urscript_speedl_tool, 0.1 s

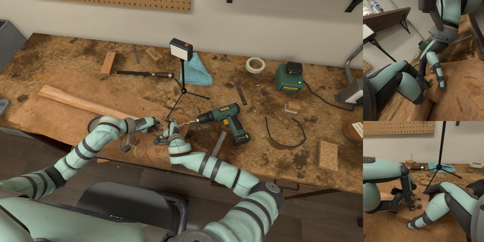R -106 725 332, -64 71 30, 42 -1 91, 67, tips 12 -2 105, 18 77 106, 3 77 105. L -130 705 321, 33 94 9, -79 33 -51, 0, tips 18 -37 67, 15 -40 104, 5 -36 62. Base. Camera 750, -3 89 45, 100 4 0

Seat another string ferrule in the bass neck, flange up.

speedl(in_tool([0.000, 0.000, 0.000, 0.00, 0.00, 0.00]), a=5) # right
rq_move(91) # right
set_thumb([0.000, 0.000, 0.000]) # right
set_index([0.000, 0.000, 0.000]) # right
set_middle([0.000, 0.000, 0.000]) # right
speedl(in_tool([-0.001, 0.003, 0.011, 0.00, 0.00, 0.00]), a=5) # left
rq_move(255) # left
set_thumb([0.000, 0.000, 0.000]) # left
set_index([0.000, 0.000, 0.000]) # left
set_middle([0.000, 0.000, 0.000]) # left
set_base([0.000, 0.000, 0.00])
